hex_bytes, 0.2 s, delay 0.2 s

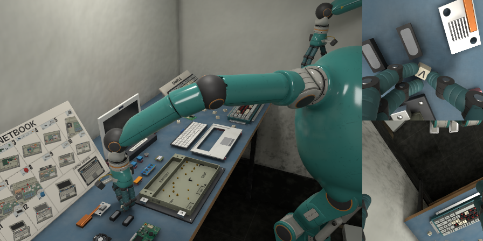R 607 448 1388, 0 100 0, -81 0 -58, 126, tips 0 -75 146, 12 74 147, -12 74 147. L -192 694 756, 0 100 -1, -64 0 77, 6, tips 0 14 146, 12 -13 146, -12 -6 146. Base. Camera 710, -1 46 89, 100 2 0

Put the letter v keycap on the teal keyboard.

80080080080080080000080080080080080080080080080071F85D6847FE8019B5FBA800800800800800800800800800800800800
